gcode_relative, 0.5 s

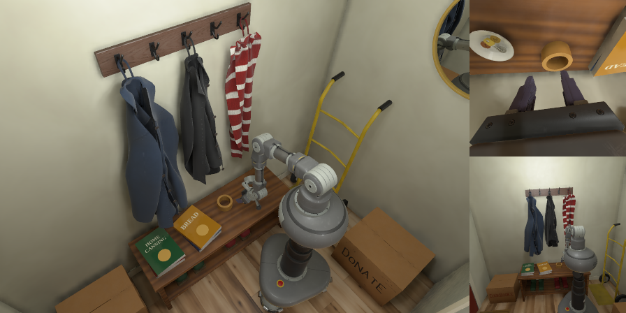R 382 -243 162, 49 -30 -82, 51 86 -1, 47. Camera 305 847 1839, 7 -65 -76, -99 -14 2

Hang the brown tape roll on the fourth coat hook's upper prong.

G91 G1 X-1.0 Y0.0 Z-31.2
